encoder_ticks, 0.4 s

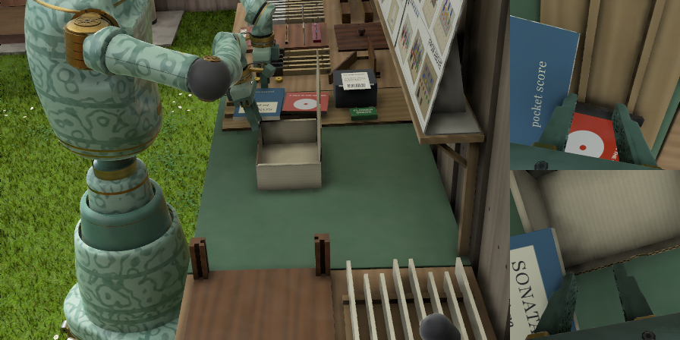R joints 90 29 -100 121 94 -101 -51, 421 -89 904, 25 -2 -97, -5 -100 1, 39. L joints 87 37 -91 111 112 -106 105, 437 143 906, 0 3 -100, 5 100 3, 39. Torso joints 315. Base. Camera 560 -1764 1759, -8 86 -51, 100 5 -7
3077,2383,915,3422,3121,894,1468,39,3036,2468,1009,3310,3317,845,3242,39,315,0,0,2048

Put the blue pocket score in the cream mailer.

3053,2549,958,3395,3092,969,1224,40,3048,2277,1011,3126,3330,859,3258,40,315,0,0,2048
